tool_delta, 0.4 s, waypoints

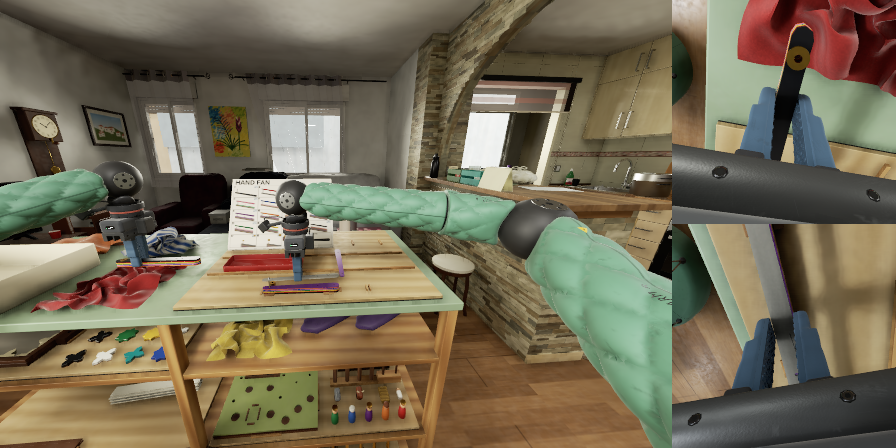R -101 306 541, 0 100 0, -8 0 100, 17. L -515 263 538, 0 100 0, -8 0 100, 16. Camera 372, 0 29 96, 100 0 0

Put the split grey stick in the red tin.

R524529472500500500498 L500499499500500500495
